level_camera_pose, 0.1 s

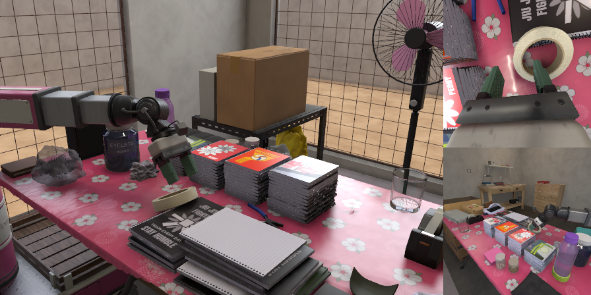R -103 433 972, 43 82 -39, -67 0 -74, 56. Camera 512, 0 35 94, 100 0 0
R474608493543582461433500426056

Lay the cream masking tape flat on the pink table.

R476612491
